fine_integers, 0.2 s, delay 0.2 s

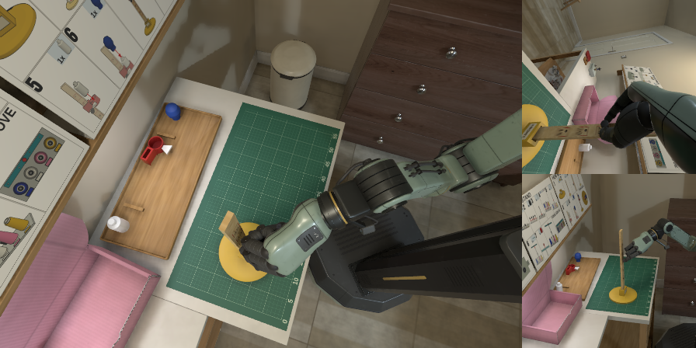R 87 511 239, 43 60 -68, -63 73 25, 3, tips 20 41 149, 22 73 151, 8 53 78, -14 50 70. Base. Camera 10 513 810, 33 -11 -94, -35 -94 -1
8717,51141,23856,-7113,22988,6415,333,2004,4065,14862,2151,7313,15090,838,5302,7850,-1370,5033,7025,0,0,0

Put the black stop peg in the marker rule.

9266,51620,23806,-7121,22980,6422,0,2024,4649,14718,2233,6685,14934,838,5302,7950,-1372,5030,7035,1,-1,-3
